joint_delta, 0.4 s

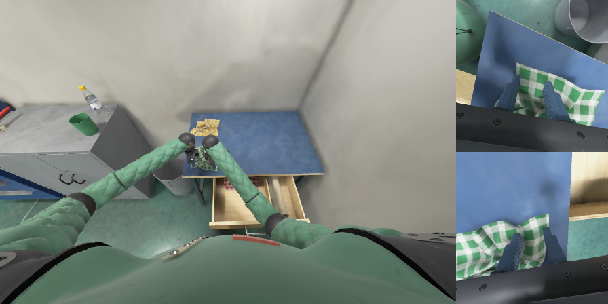R joints 14 0 -35 96 9 -107 -59, 633 63 834, -1 0 -100, -100 -10 1, 34. L joints 30 38 -56 101 45 -89 -32, 660 191 826, -1 0 -100, 99 15 -1, 37. Torso joints 906. Base. Camera 136 1 1655, 58 -3 -81, -5 -100 0

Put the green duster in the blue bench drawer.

R493499501491495513511499 L497497497491496508497500 B500500500
